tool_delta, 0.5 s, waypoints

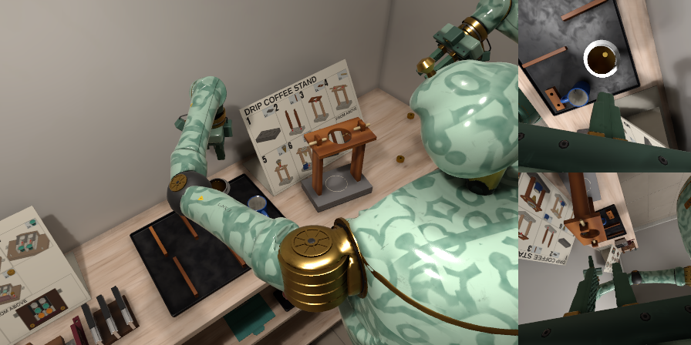R 369 587 874, -76 58 -29, 36 0 -93, 22. L -177 760 805, -1 100 0, 2 0 100, 0. Base. Camera 1824, -7 72 69, 100 9 0

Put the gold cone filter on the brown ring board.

R500500500 L507488538494503494562 B500500500
